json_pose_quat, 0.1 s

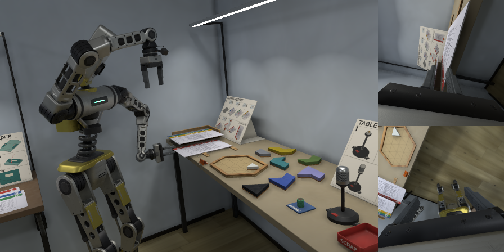R 401 38 491, 0 0 -100, 0 -100 0, 110. L 185 514 29, 70 71 2, 0 2 -100, 25. Base. Camera 1145 -1191 599, -43 88 -22, 90 41 -11
{"right": {"position": [0.401, 0.038, 0.491], "rotation": [0.000, -1.000, 0.000, 0.000], "gripper": 0.110}, "left": {"position": [0.185, 0.514, 0.029], "rotation": [0.661, -0.648, 0.269, -0.266], "gripper": 0.025}, "base": [0.000, 0.000, 0.000]}

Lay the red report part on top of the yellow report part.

{"left": {"position": [0.224, 0.476, 0.020], "rotation": [0.660, -0.652, 0.265, -0.265]}}
